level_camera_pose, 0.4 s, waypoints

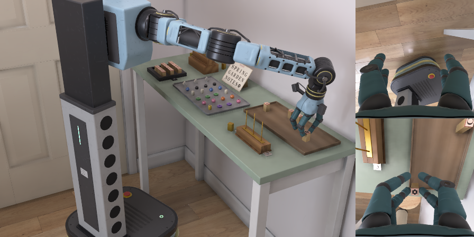R 403 726 1286, -11 98 18, 85 0 52, 13, tips 19 -15 131, 19 14 131, -19 17 132, -19 -16 132. L -451 1161 1969, 0 100 0, 96 0 30, 112, tips 19 66 131, 19 -66 131, -19 -66 131, -19 66 131. Base. Camera 1626, -1 47 88, 100 1 0
R601681572489598518585500552013t500500500i500500500m500500500r500500500 L387790742500600500596500530112t500500500i500500500m500500500r500500500 B500500500

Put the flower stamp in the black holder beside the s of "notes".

R601681572489598518585500552014m500497499r500502499
